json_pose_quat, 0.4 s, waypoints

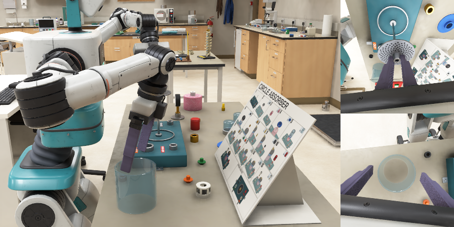R 231 -328 139, -26 9 -96, 34 94 0, 122. L 333 57 230, 9 -52 -85, 99 17 0, 17. Base. Camera 214 -1178 506, 12 95 -29, 99 -13 -1
{"right": {"position": [0.231, -0.328, 0.139], "rotation": [0.136, -0.174, -0.975, -0.024], "gripper": 0.122}, "left": {"position": [0.333, 0.057, 0.230], "rotation": [0.212, 0.620, 0.734, -0.177], "gripper": 0.017}, "base": [0.000, 0.000, 0.000]}

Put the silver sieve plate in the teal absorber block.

{"right": {"position": [0.232, -0.327, 0.139]}, "left": {"position": [0.332, 0.056, 0.143], "rotation": [0.211, 0.622, 0.733, -0.179], "gripper": 0.010}}
